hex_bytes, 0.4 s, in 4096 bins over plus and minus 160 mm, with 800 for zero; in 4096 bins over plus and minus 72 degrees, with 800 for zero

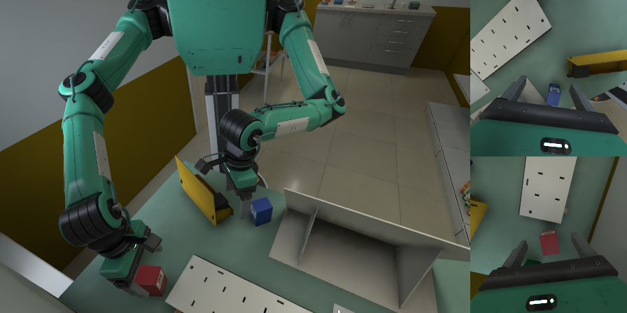R -204 549 224, 23 97 -1, -6 0 -100, 92. L -5 486 372, -7 99 -10, -36 7 93, 92. Base. Camera 672, -1 67 74, 100 1 0

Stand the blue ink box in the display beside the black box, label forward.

806800801800800800292521965A377A77E67F92AD800800800
